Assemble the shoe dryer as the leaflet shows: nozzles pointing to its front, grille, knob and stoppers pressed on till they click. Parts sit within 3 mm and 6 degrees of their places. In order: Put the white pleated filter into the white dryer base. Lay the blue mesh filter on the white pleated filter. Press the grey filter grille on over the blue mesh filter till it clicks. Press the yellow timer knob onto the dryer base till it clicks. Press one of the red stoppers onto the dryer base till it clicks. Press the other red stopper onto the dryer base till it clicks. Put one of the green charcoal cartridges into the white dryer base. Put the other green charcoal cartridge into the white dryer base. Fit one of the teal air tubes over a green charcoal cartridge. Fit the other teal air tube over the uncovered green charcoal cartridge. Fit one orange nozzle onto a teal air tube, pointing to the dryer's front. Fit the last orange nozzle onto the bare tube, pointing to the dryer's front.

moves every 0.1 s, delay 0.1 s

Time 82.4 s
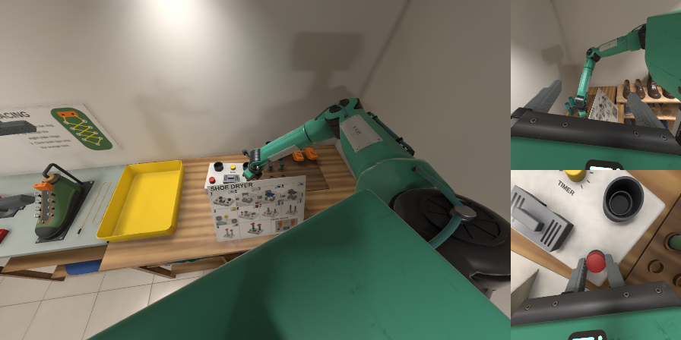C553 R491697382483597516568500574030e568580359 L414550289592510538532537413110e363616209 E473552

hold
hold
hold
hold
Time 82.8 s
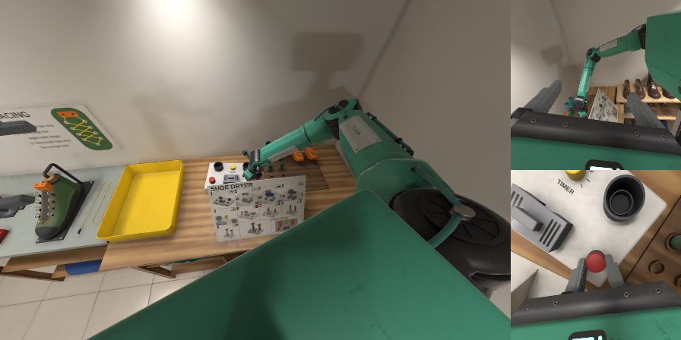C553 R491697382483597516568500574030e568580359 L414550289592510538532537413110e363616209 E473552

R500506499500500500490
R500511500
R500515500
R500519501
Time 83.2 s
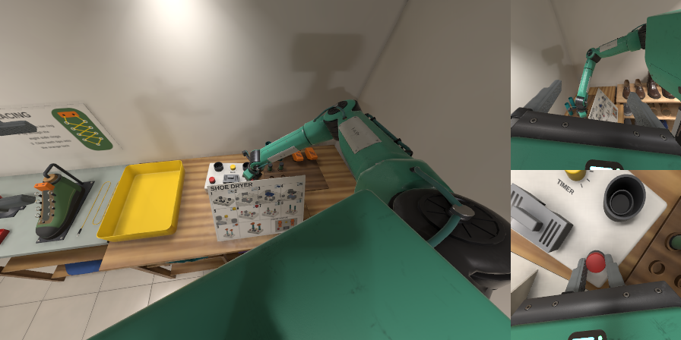C553 R490697383483597517568499574030e567581360 L414550289592510538532537413110e363616211 E473552

hold
R500517500
R501510500
R501504499
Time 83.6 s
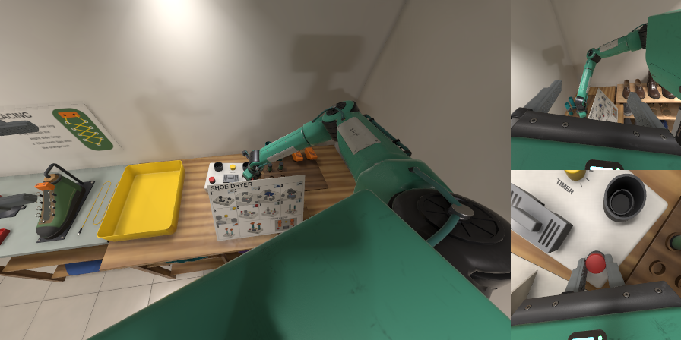C553 R490698384483597516568499574030e566582360 L413550290592510538532537413110e363616211 E473552

R501499499
R501495498e500496501
Re499496501
hold
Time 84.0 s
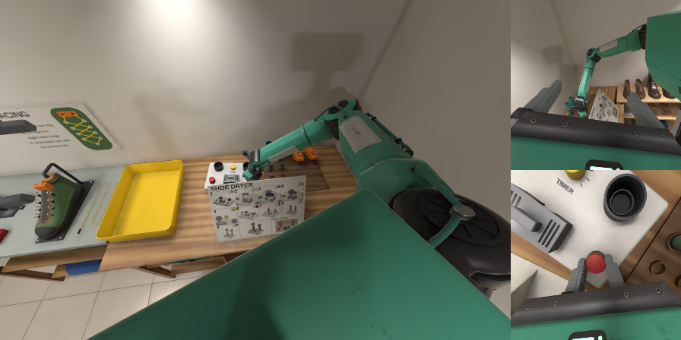C553 R491697381484597516568499574030e568580358 L414549289592510538532537413110e363616209 E473552

hold
hold
hold
hold
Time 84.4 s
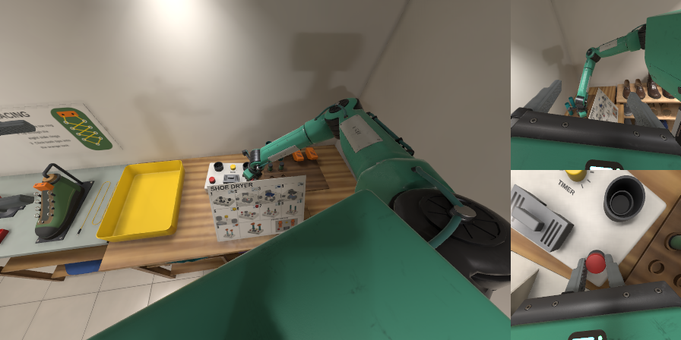C553 R491696382483597516568500574030e568580359 L414549289592510538532537413110e363616209 E473552

R501501500
R502501500
R502500499
hold
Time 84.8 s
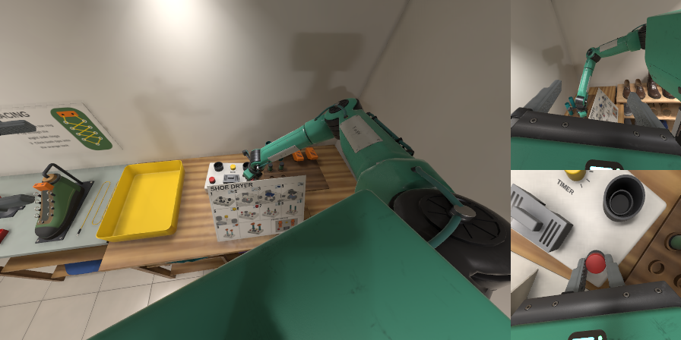C553 R491696382483597516568500574030e568580359 L414550289592510538532537413110e363616209 E473552

hold
hold
R501493499
R501488499
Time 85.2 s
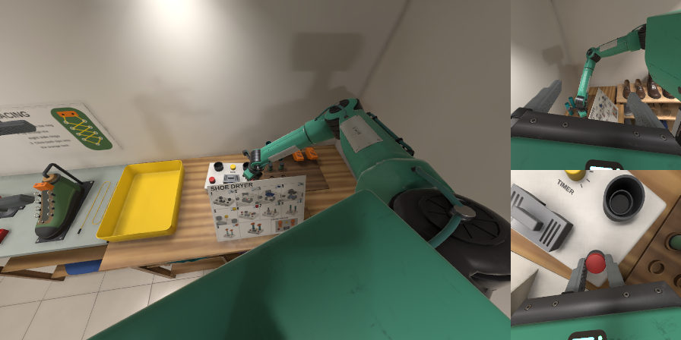C553 R491696382483597516568500574030e568580359 L414550289592510538532537413110e363616209 E473552

R500486499
R500489499
R501493499
hold
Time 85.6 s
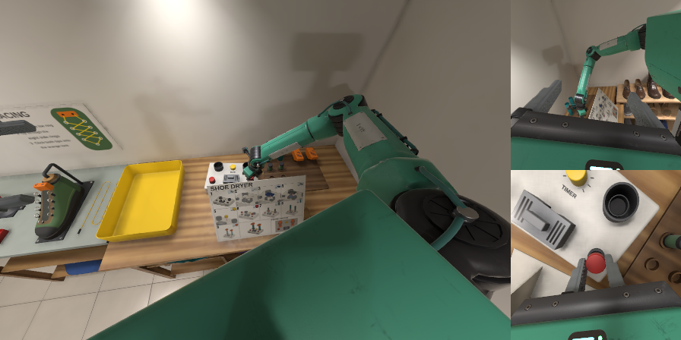C553 R491691382483597516568500574030e570577359 L414550289592510538532537413110e363616209 E473552

hold
hold
R499503500
R498507500
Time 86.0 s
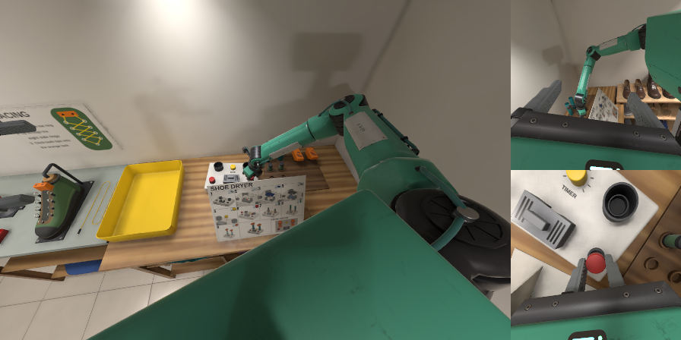C553 R491692382483597516568500574030e570577359 L414550289592510538532537413110e363616209 E473552

R499509500
R501509500
R501508499
R501507499e493504500
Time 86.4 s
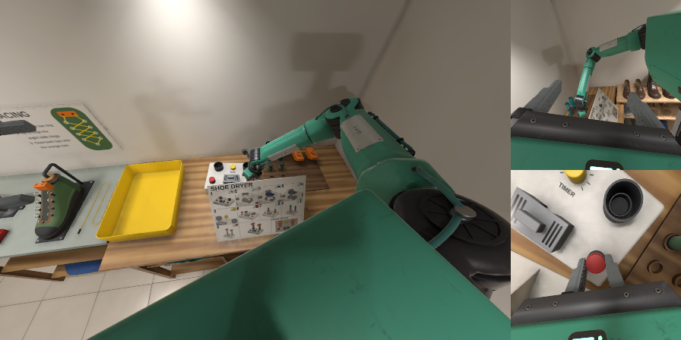C553 R491695382483597516568500574030e568579359 L414550289592510538532537413110e363616209 E473552

R501504499
hold
hold
hold
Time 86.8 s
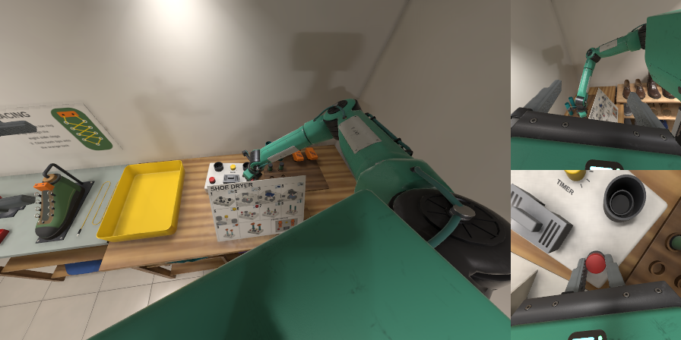C553 R491697382483597516568500574030e567580359 L414550289592510538532537413110e363616209 E473552

R500507500
R499513501
R499518501
R499523502
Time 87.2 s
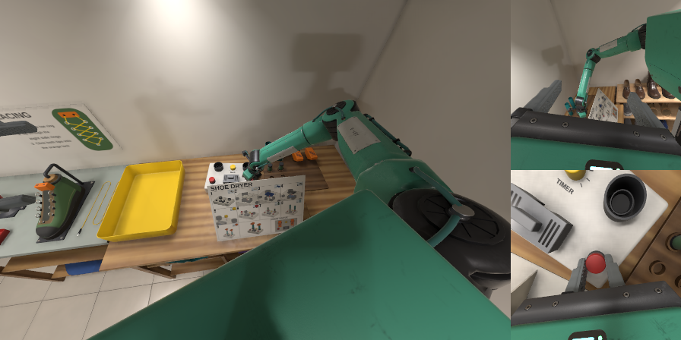C553 R490698384483597516568499574030e565582361 L414550289592510538532538413110e363616211 E473552

R499524502
R500523502
R500516501
R501507500
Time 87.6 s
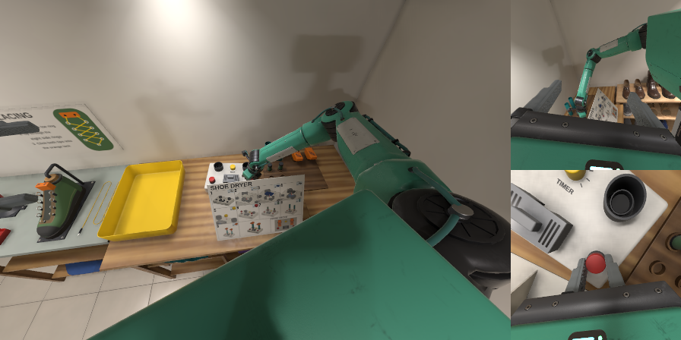C552 R490698385483597516568499574030e565582361 L413550290592510538532538413110e363617212 E473552

R500502500
R500498500
R500497500501500501500
hold
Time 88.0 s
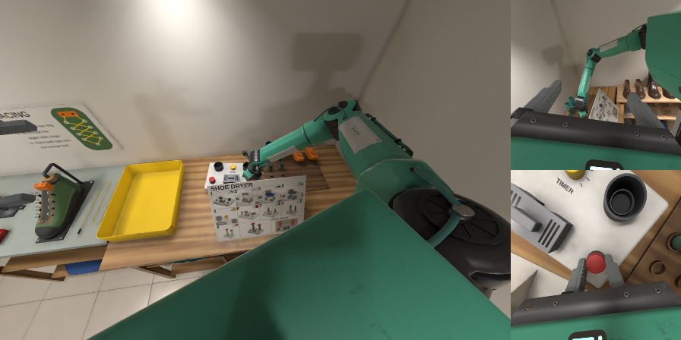C553 R491697382484597516568500574030e568581359 L414550289592510538532537413110e363616209 E473552

hold
hold
hold
hold
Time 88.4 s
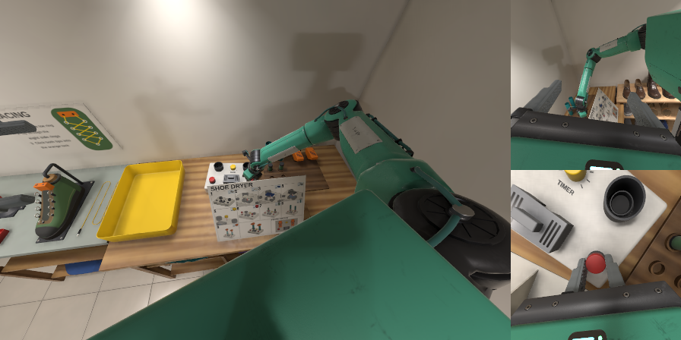C553 R491697382483597516568500574030e568581359 L414550289592510538532537413110e363616209 E473552

R500493499e498494502
R500487499
R501486499
R501488499
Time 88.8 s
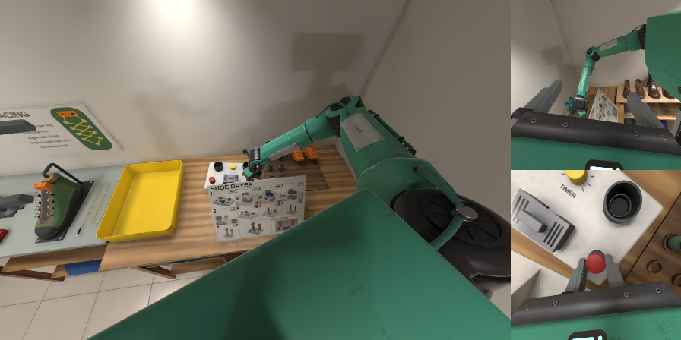C553 R491692382483597516568499574030e569577359 L414549289592510538532537413110e363616209 E473552

hold
hold
hold
R500499499
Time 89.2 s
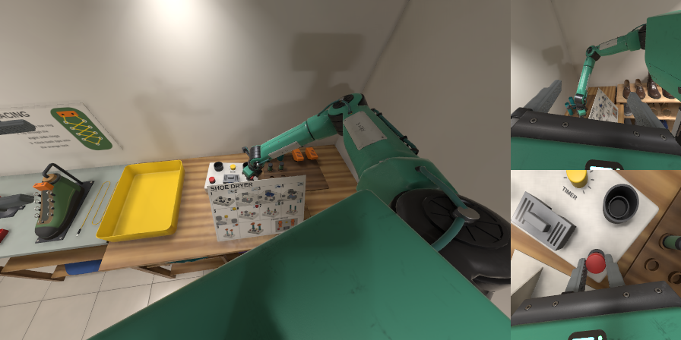C553 R491691382483597516568499574030e569576359 L414549289592510538532537413110e363616209 E473552

hold
hold
R501498499
hold
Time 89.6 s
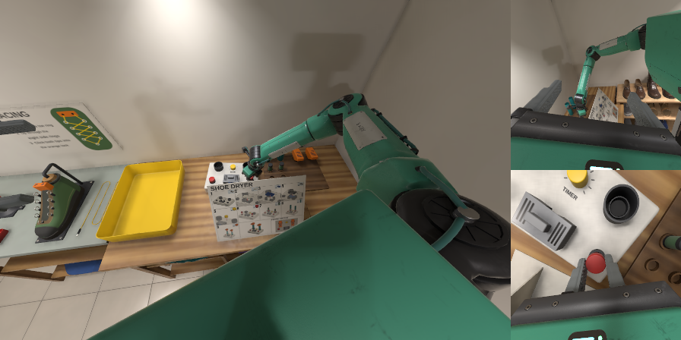C553 R490691382483597516568499574030e569576360 L414549289592510538532537413110e363616209 E473552

hold
R500499500
hold
hold
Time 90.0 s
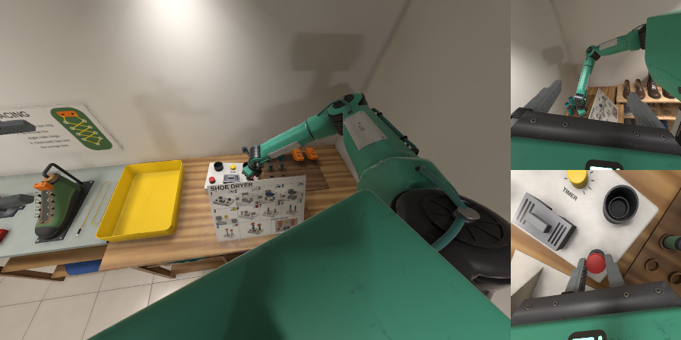C553 R490691382483597516568500574030e569576360 L414549289592510538532537413110e363616209 E473552

R501504498
R501508498
R501510498
R501509499
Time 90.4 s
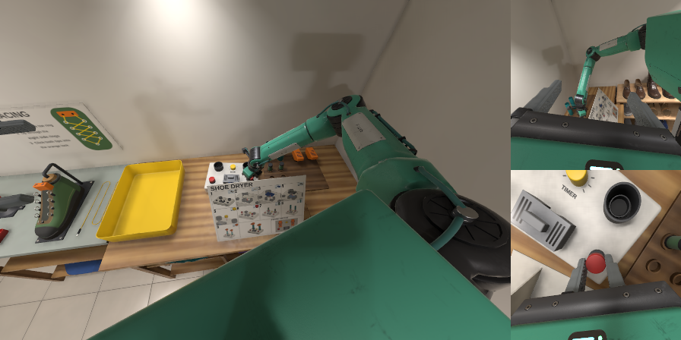C553 R490693382483597516568500574030e569578359 L414549289592510538532537413110e363616209 E473552

R501508499
R501507499
R501504499
hold
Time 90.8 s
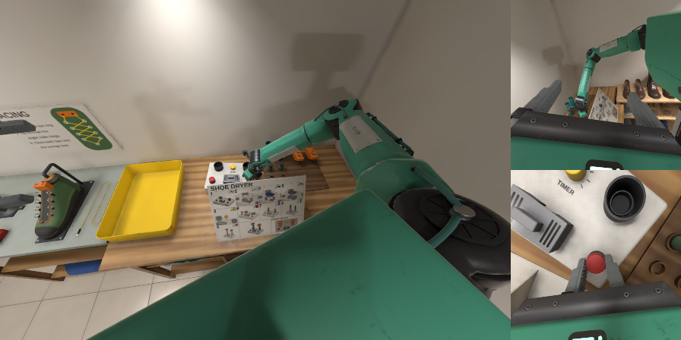C553 R491697382483597516568500574030e568580359 L414549289592510538532537413110e363616209 E473552

hold
hold
hold
R500508500
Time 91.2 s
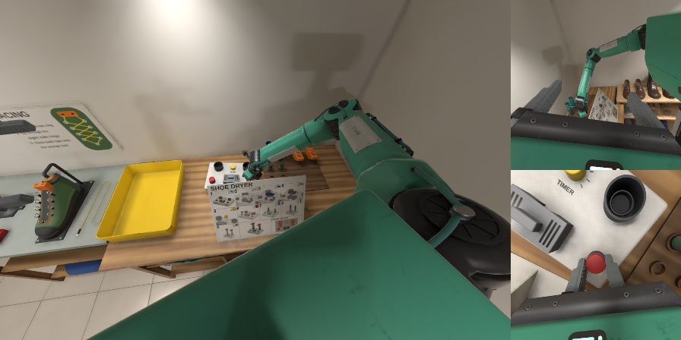C553 R491697382483597516568500574030e568580359 L414549289592510538532537413110e363616209 E473552

R499515500
R499521501
R499527502e485515498
R499529502e488515497
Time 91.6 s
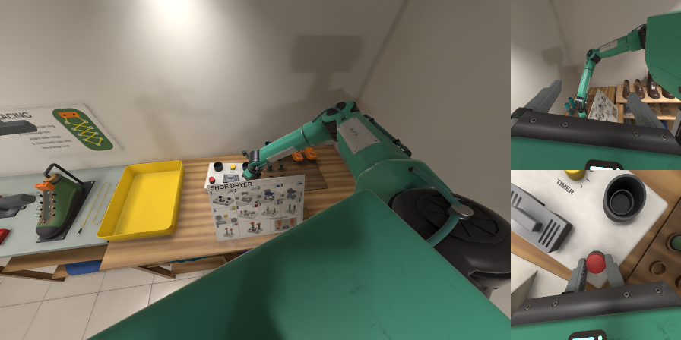C552 R489698385483597517568499574030e565582361 L413549290592510538532538413110e362616212 E473552

R499527502
R500518501
R500503504 L500501507
hold
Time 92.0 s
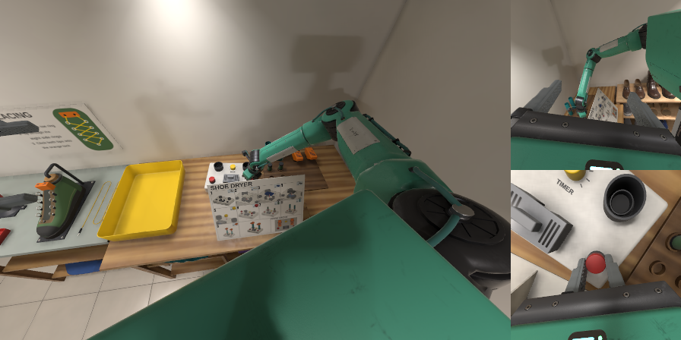C553 R490697384483597516568499573030e566581361 L413550290592510538532537413110e363616211 E473552

R499504504
hold
hold
R499503503
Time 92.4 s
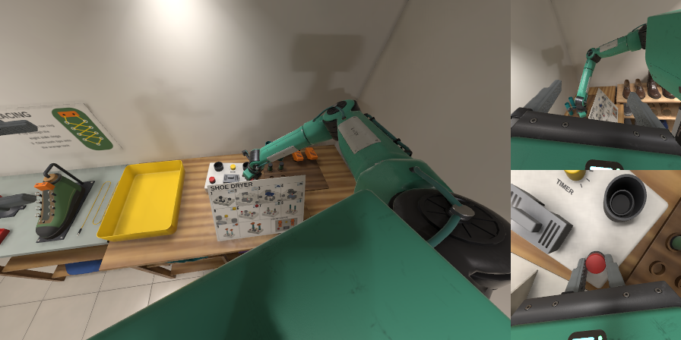C553 R490697383483597516568500574030e566581360 L414550290592510538532537413110e363616211 E473552

R499502503
R500501502
hold
R501500501
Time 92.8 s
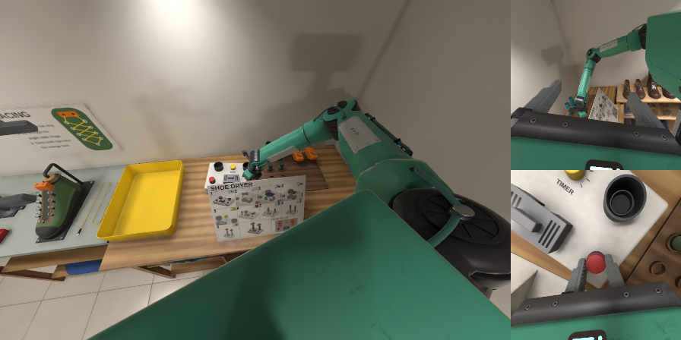C553 R490697383483597516568500574030e567581359 L414550289592510538532537413110e363616210 E473552

R501500500
R501499500
R501498500
R501496500
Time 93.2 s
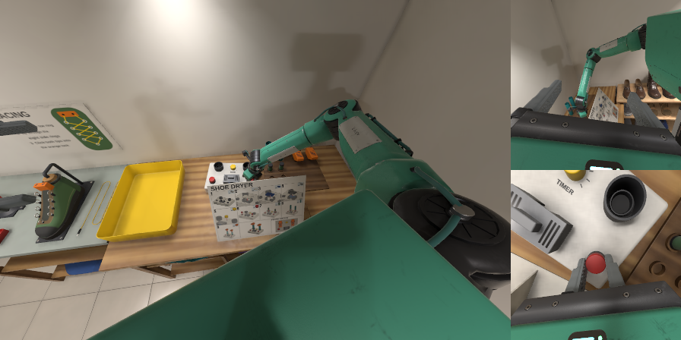C553 R491697382483597516568500574030e567581359 L414550289592510538532537413110e364616209 E473552

hold
hold
R501496500500500500515
hold
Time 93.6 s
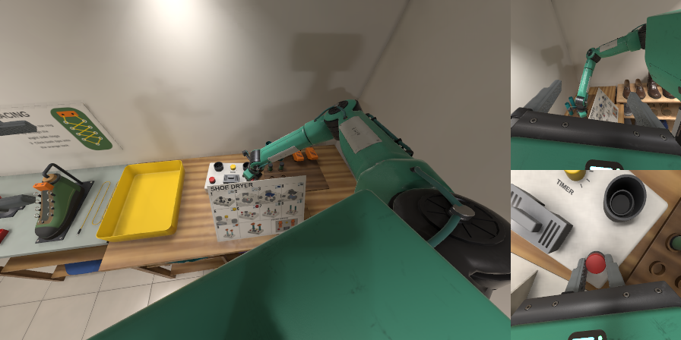C553 R491697382483597516568500574042e568581359 L414550289592510538532537413110e364616209 E473552

hold
hold
hold
hold
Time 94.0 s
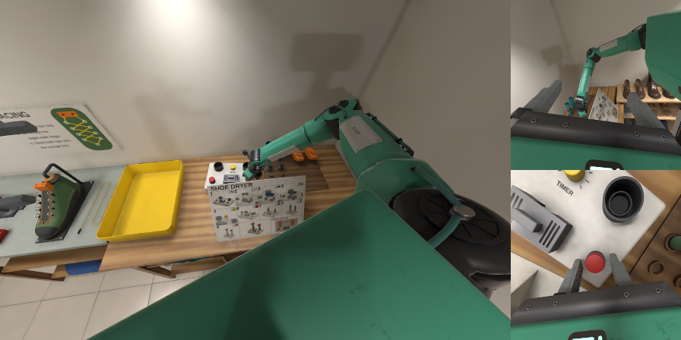C553 R491696382483597516568500574045e568580359 L414550289592510538532537413110e363616209 E473552

hold
R501500498
R502500498
hold
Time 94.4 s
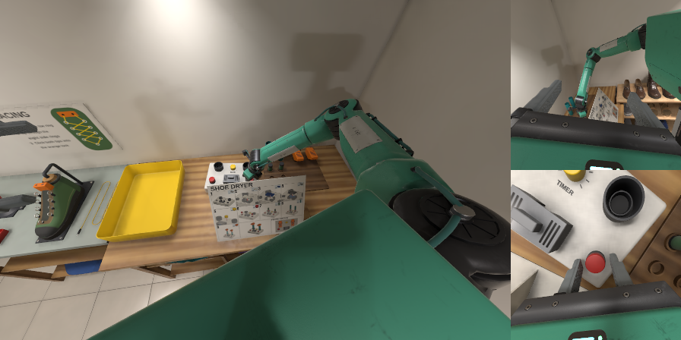C553 R491697382483597516568500574045e568580359 L414550289592510538532537413110e364616209 E473552

hold
R501498499
R502490498
R505482498500501500500e507488501
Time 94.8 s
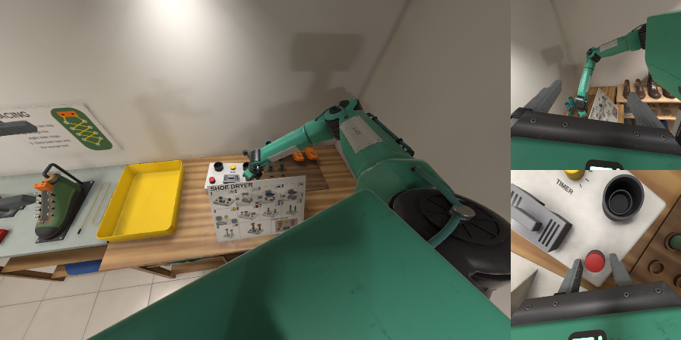C553 R491696382483597516568500574045e568580359 L414550289592510538532537413110e364616209 E473552

R518479506501505501500e516485500
R533481517501510501500
R542487523501514501500
R545493527501516502500
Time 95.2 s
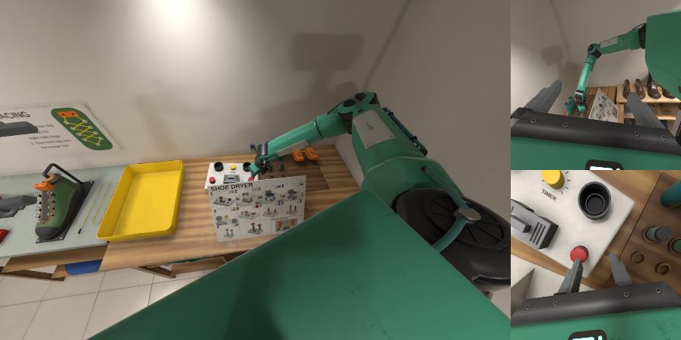C553 R501688387484597519575500566045e576575359 L414550289592510538532537413110e364616209 E473552

R546499528502516502500e523498493
R545501528502516501500
R545503528502516500500
R545506528502516501500
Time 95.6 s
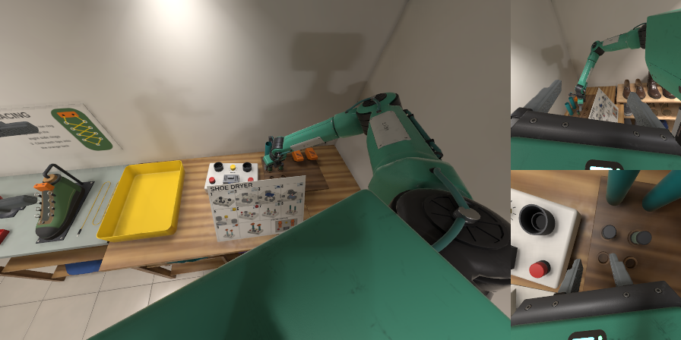C553 R520688400487596524589500546045e588573355 L414550289592510538532537413110e363616209 E473552

R539509525502514501500e507506496
R532511521502510500500e500506499
R521510514501505500500
R511507507
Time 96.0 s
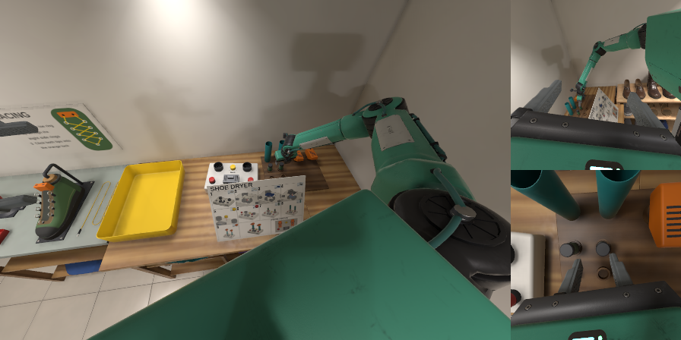C553 R535693411491596528596501529045e593576353 L414550289592510538532537413110e363616209 E473552

R504503503
R501500500
hold
hold
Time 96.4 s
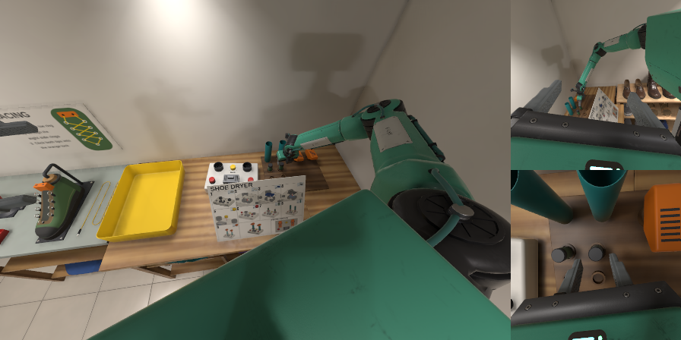C553 R537694412491596528596501529045e592577353 L414550289592510538532537413110e363616209 E473552

hold
hold
hold
R499498499
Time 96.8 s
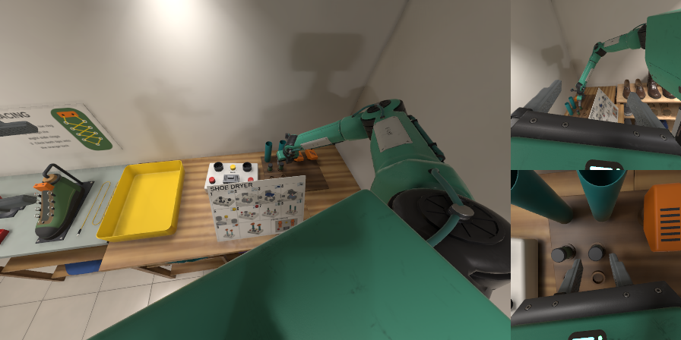C553 R537694412491596528596501529045e592577353 L414550289592510538532537413110e363616209 E473552

hold
hold
hold
R500504501
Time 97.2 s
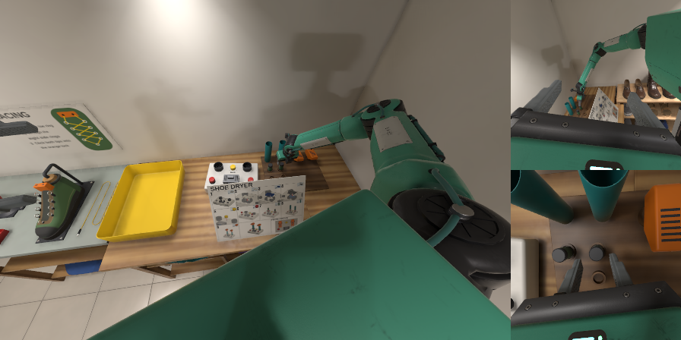C553 R536694412491596528596501529045e592577353 L414550289592510538532537413110e363616209 E473552

R500510503500501499500
R499516504
R499518505
R499514503
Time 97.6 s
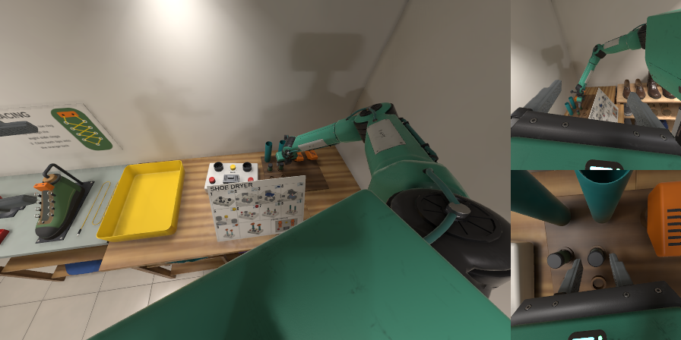C553 R536701415492596528596500528045e588581354 L414550289592510538532537413110e363616209 E473552

R500508501
hold
R501500499
R501499499501500500478
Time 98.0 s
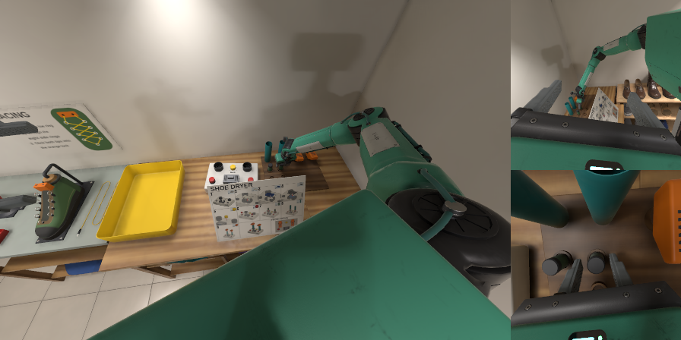C553 R536703415492596528596500528045e586583354 L414550289592510538532537413110e363616209 E473552

hold
hold
hold
R500498499
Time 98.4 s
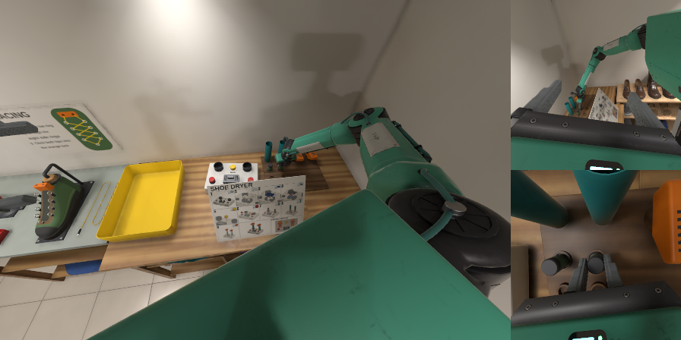C553 R536703416492595529596500528027e586583354 L414550289592510538532537413110e363616209 E473552

R500492499
R500486498
R500482498
R500482499
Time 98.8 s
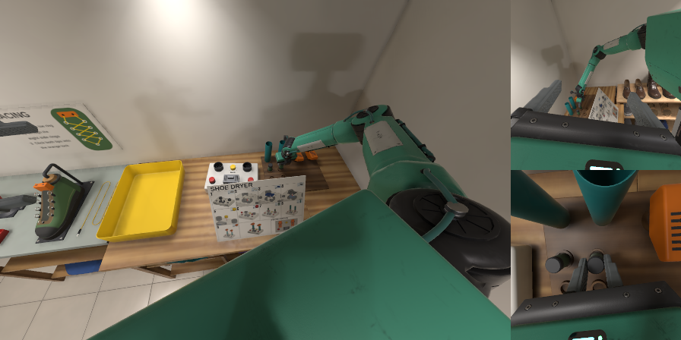C553 R536699415492595529596500528027e589580353 L414550289592510538532537413110e363616209 E473552

R500488499
R500495499
hold
hold
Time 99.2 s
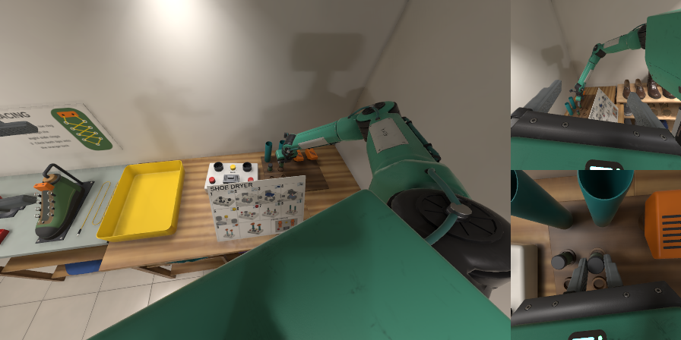C553 R536696415492595529596500528027e590579353 L414550289592510538532537413110e363616209 E473552

R495490498500499500500e495494504
R487480497e495489505
R474472497500498500500
R463468496500497500500
